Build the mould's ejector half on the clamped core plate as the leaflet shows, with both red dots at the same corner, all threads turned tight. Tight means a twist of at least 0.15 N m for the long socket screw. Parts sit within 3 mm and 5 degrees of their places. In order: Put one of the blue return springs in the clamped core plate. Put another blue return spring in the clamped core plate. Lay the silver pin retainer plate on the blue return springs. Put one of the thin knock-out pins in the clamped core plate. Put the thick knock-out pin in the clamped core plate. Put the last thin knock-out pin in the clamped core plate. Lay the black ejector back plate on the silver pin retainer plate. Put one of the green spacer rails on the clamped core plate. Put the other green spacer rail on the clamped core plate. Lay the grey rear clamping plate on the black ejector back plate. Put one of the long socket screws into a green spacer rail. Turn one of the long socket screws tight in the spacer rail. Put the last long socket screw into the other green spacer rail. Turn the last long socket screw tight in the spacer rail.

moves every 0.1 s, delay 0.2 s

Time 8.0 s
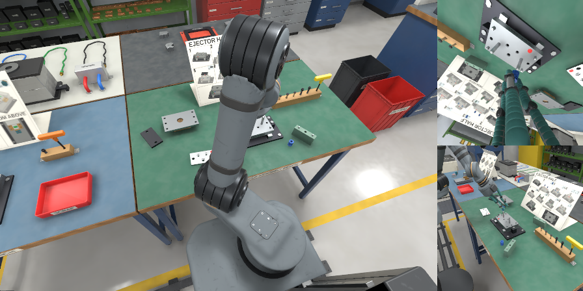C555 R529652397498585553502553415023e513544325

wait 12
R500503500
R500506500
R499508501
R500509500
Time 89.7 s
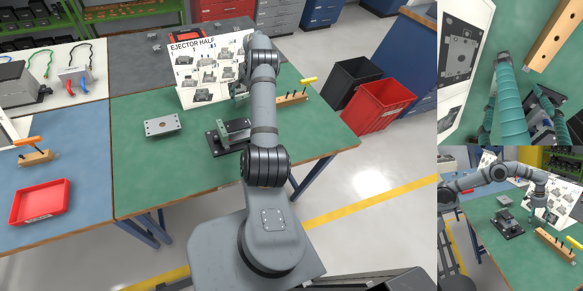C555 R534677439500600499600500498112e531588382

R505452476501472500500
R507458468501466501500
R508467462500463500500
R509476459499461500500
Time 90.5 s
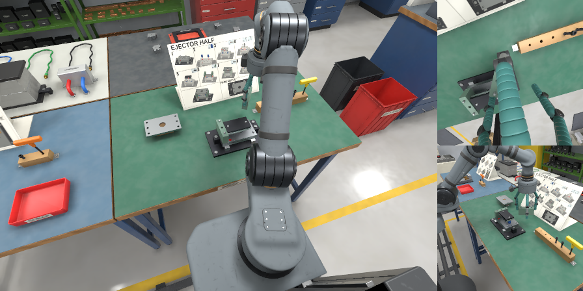C555 R539650417501600501567499574112e535556361

R506500471499476501500
R503501482499487501500
R501500492499495501500
R500498497
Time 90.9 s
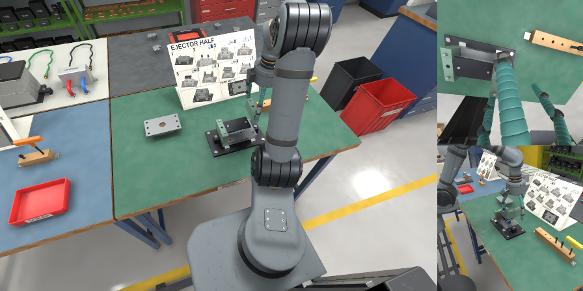C555 R542649402500600501525499597112e538548349

hold
hold
hold
hold
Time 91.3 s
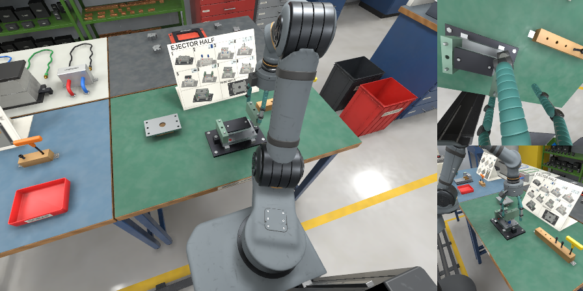C555 R543650399500600500520500598112e539547347

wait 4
R498502498500501502500
R497507497
R499511497
R500514498
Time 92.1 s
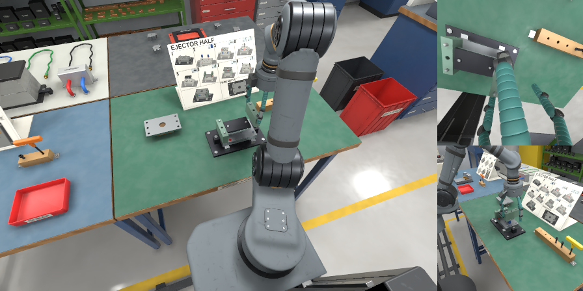C555 R542651399499600500521500598112e539547347

R500516499
R500515500
R500511500
R499507499
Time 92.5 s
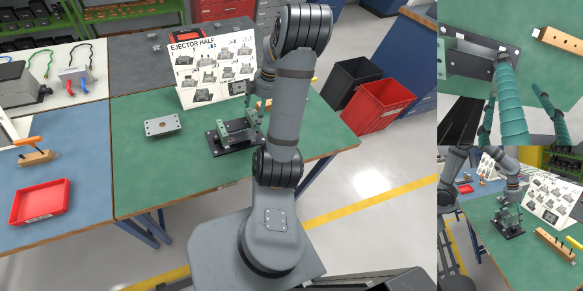C555 R542659399499600500521500598112e539549350

R499507499
R500507499
R500504498
hold
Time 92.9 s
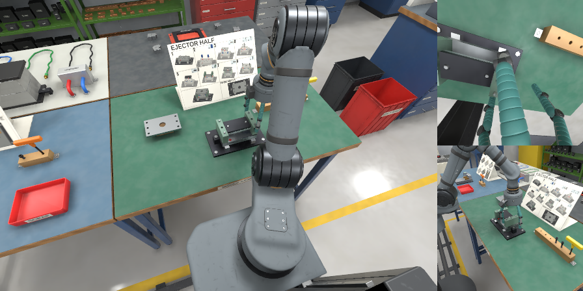C555 R542664399499600501521499598112e539551353

hold
R500501498500500500511
hold
hold
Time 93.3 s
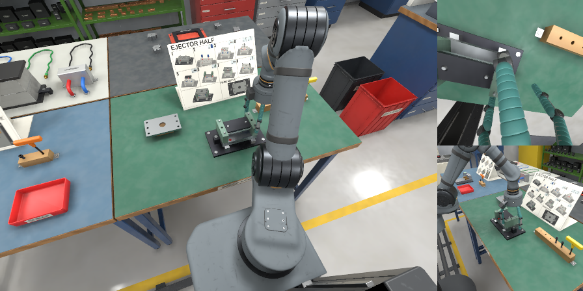C555 R542664399499600501522499598112e539551354

hold
R500499500
hold
R500496500
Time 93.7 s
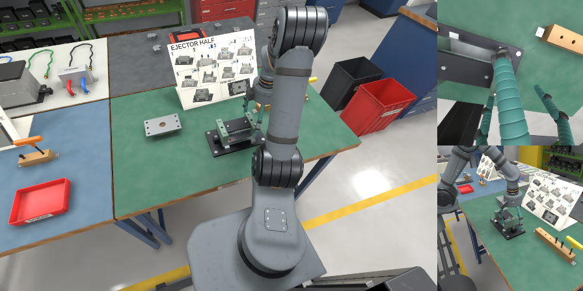C555 R542665399499600501522500598123e539551355

R500490500
R497484500
R491482500
R479484502
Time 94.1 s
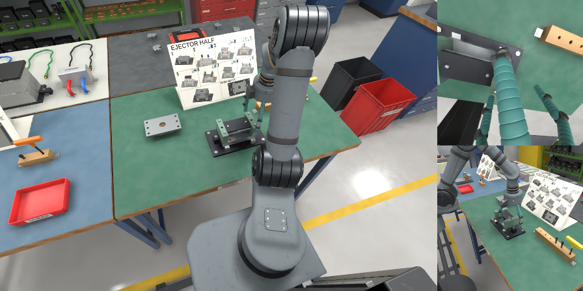C555 R542662399499600501521500598123e539551353

R463489503
R451494504
R444499504
R442503505
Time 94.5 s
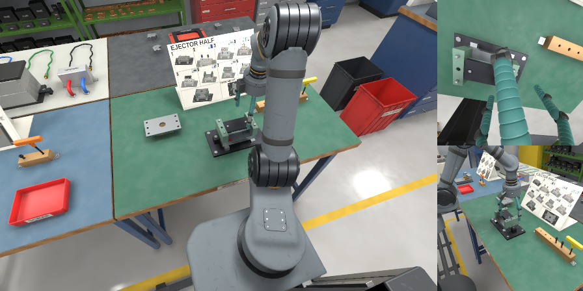C555 R530655400499600501522499598123e533549350

R442506505
R442508505500500500503
R442509505
R442510504500499501503
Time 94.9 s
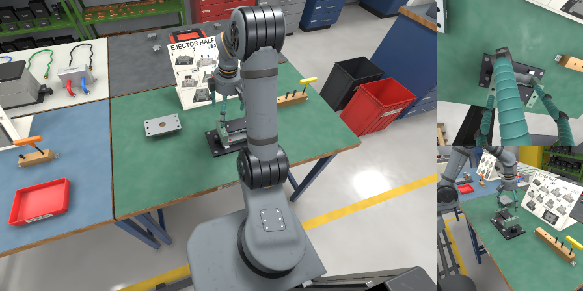C555 R505657402500600500522500598123e519551353

R443511504
R444512505
R443513505
R443513505
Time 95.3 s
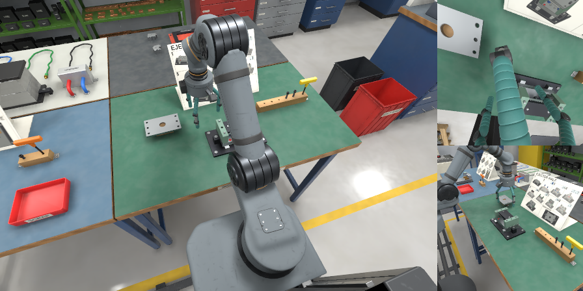C555 R483661404500600499521501598127e503557358

R444514505
R449514505
R456513504
R469510503
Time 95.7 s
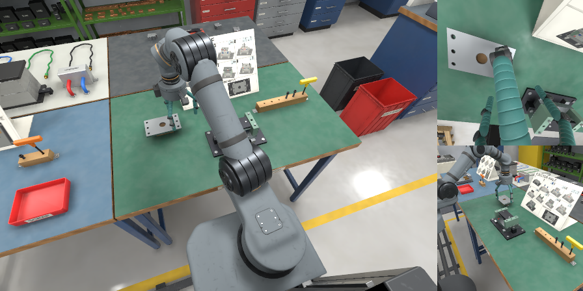C555 R455668406500600499521501598127e486568361

R484505503
R494502502
hold
R499500500
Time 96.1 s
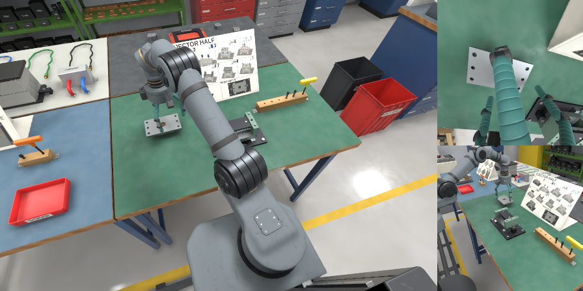C555 R444671407500600500521500598127e476577362

hold
hold
hold
hold
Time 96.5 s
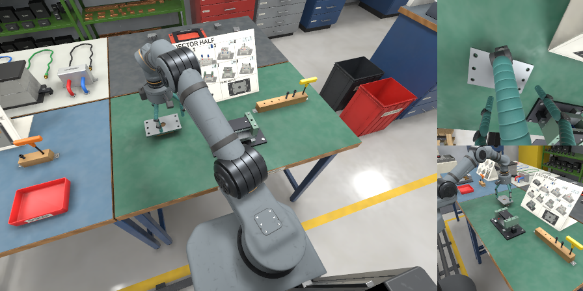C555 R443672407500600500521500598127e476577362

hold
R502507500
R504513500
R503516500
R501515501
R500511500
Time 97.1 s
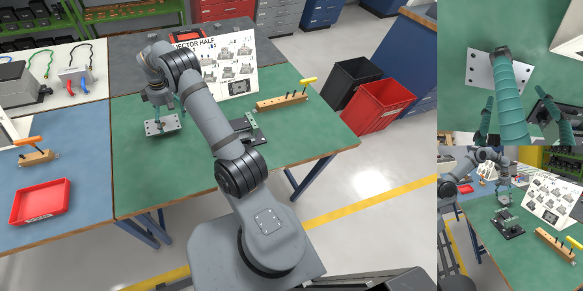C555 R444674407500600500521500598127e476578363

R501506500500500500476
R501503500
R500502500
hold
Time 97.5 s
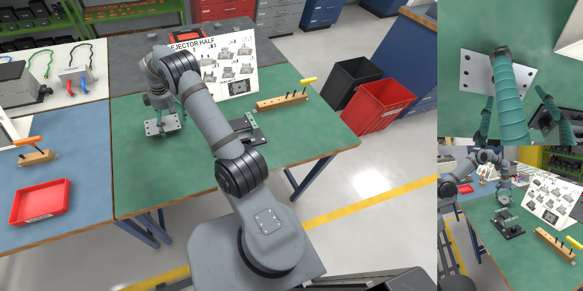C555 R444679407500600500521500598127e476580364

hold
R500495500
R501488500
R507476499
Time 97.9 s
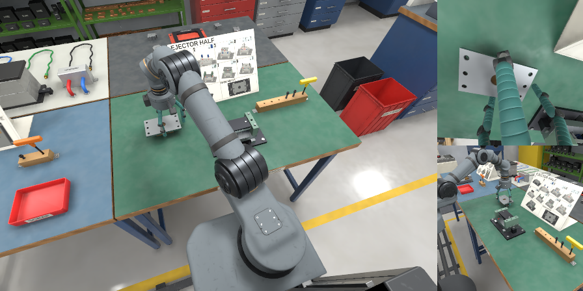C555 R444680407500600500521500598113e476580364

R515466497
R531461495
R543464494
R550470493
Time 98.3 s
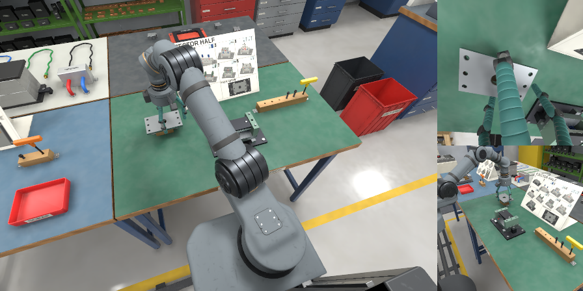C555 R448672406501600501521499598112e479574362

R551476491
R552480490499500500500
R554483491
R555485492
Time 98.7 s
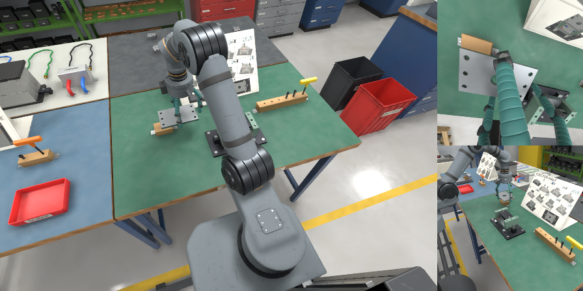C555 R468660403500600501521499598112e494559356

R556487491
R556490491
R555493491
R555495491
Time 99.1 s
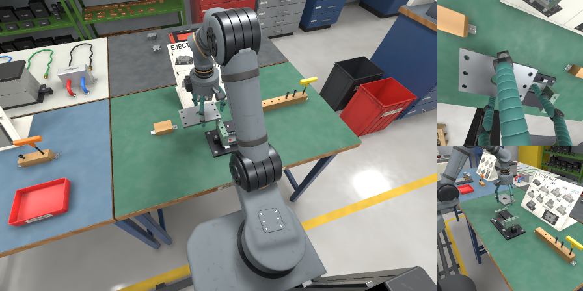C555 R492655400500600501520499598112e509551351

R554498491
R547502492
R537504493
R522503496
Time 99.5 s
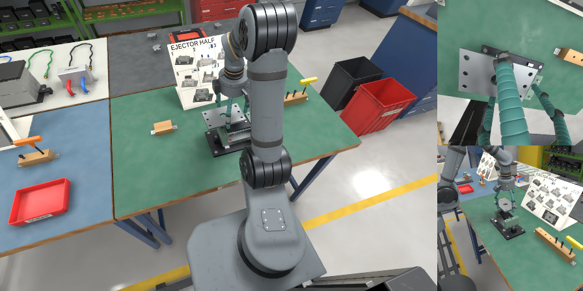C555 R516654396500600501520499598112e524547347

R509500498
R502499499
hold
hold
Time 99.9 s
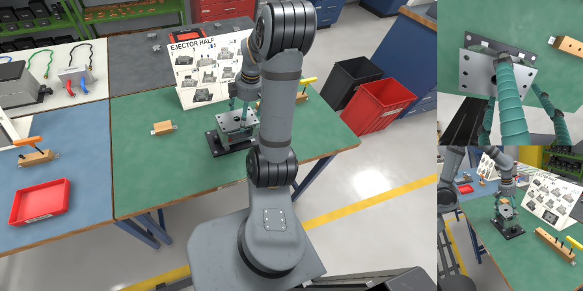C555 R526657394500600500521500598112e530547347

hold
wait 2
R500496498500500502500
hold
hold
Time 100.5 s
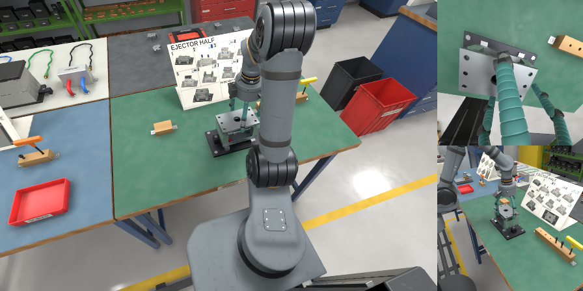C555 R527657394500600500521500598112e530547347

hold
hold
hold
hold
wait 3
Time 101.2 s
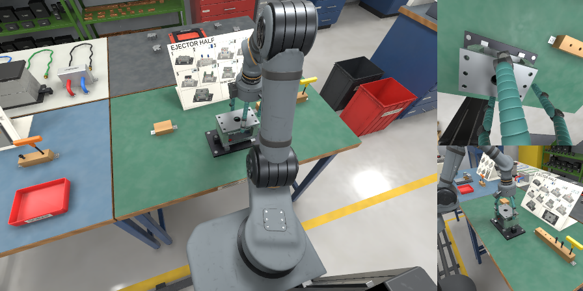C555 R527657394500600500521500598112e530547347

R500500499
R500503499500501502500
R500504499
R501504499
R500504498
R500503499
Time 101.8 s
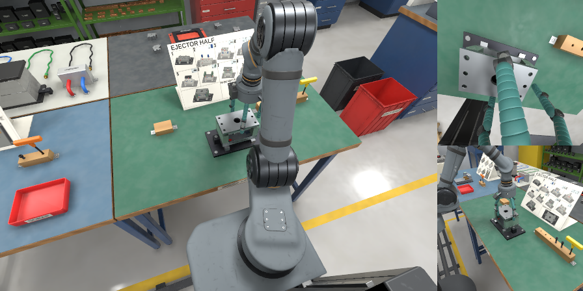C555 R527659394499600501521500598112e531547348

R499501498500500501500
hold
hold
R499501498501500500511
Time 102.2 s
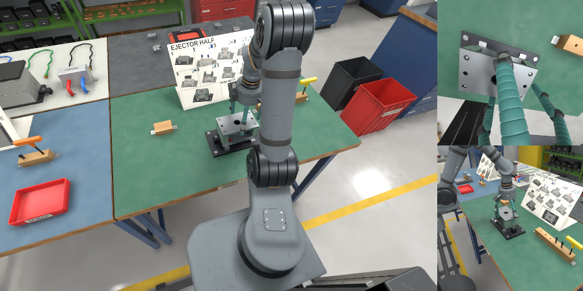C555 R527662394499600501521500598112e530548349

hold
hold
hold
hold
R500500499
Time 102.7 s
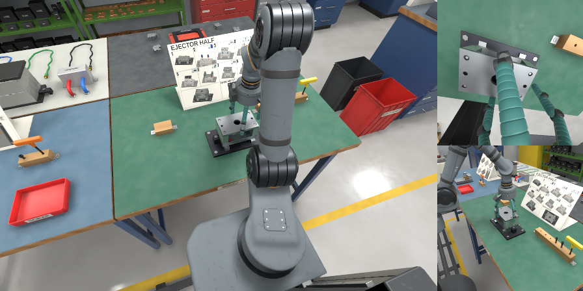C555 R527662394500600501521499598112e530548350

hold
hold
R500499500
R500494500
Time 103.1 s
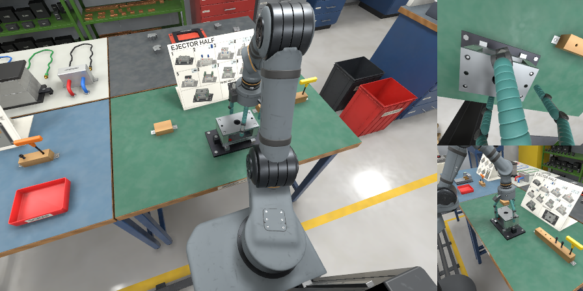C555 R527662394499600501521499598123e530548349

R500488500
R500481500
R500478500
R500483500
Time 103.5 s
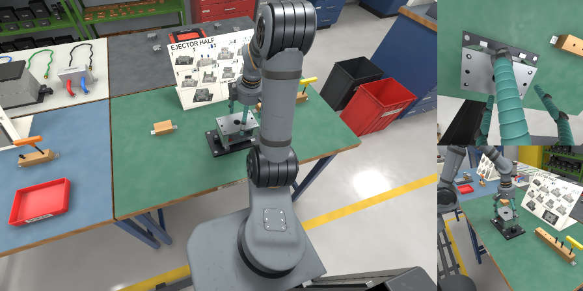C555 R527659394499600502521499598123e531547348

R500492500
R500497501
hold
hold
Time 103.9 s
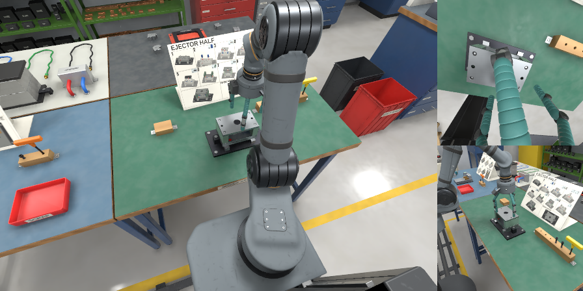C555 R527652394499600502521498598123e531545344

hold
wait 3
R500500501
hold
hold
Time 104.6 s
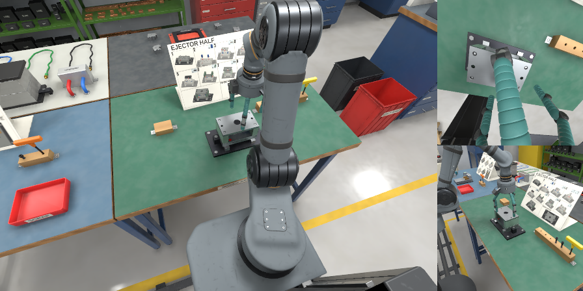C555 R527652394499600501521499598123e531545344

hold
B500496500
B500486500
B500473500
B500460500
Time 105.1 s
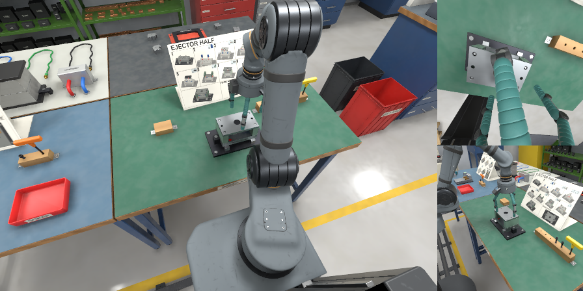C555 R527652394499600502521499598123e531545344

B500449500
R502501500 B500443500
B500441500
B500443501
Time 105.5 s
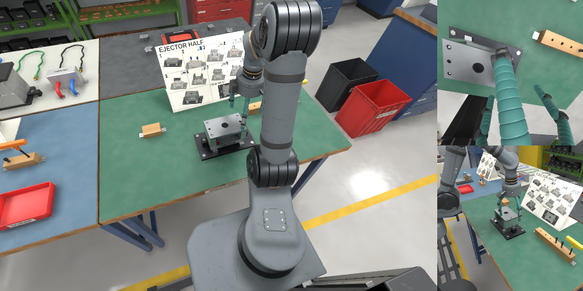C555 R527652394499600502521499598123e531545344

B500449501
B499458500
B499470500
B501485500
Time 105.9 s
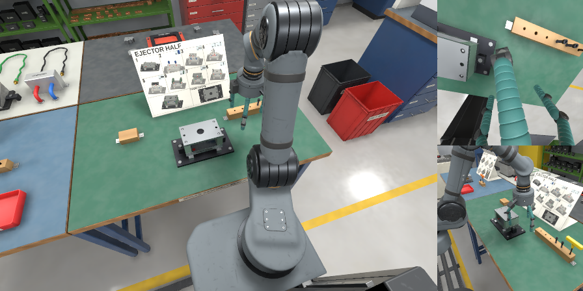C555 R527652394499600501521499598123e533545345

hold
hold
hold
hold
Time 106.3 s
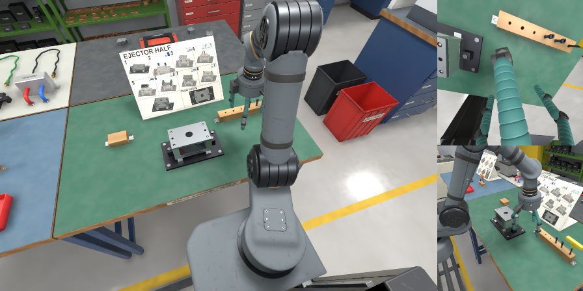C555 R527652394499600501521499598123e531546344

hold
hold
hold
hold
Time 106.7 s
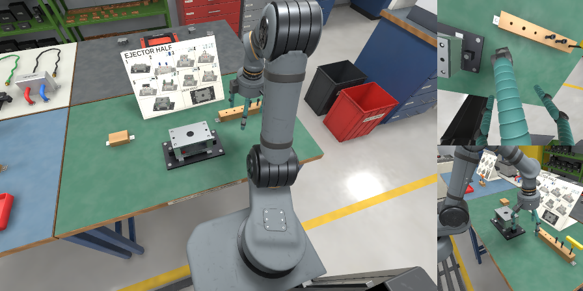C555 R527652394499600502521499598123e531545344

hold
R501498502500499500500
R501496505500498500488
R502497509500497500500
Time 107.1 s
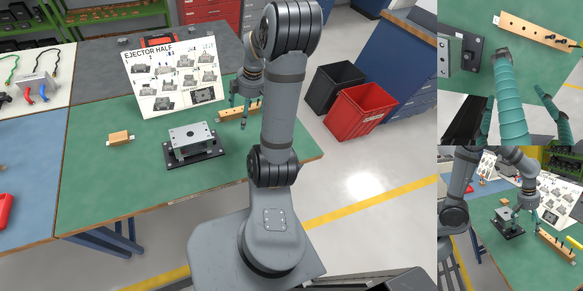C555 R527652394499600501521499598123e531545344

R503499512500496500477
R504500514500495500500
R505500514500496500479
R505501515500496500500
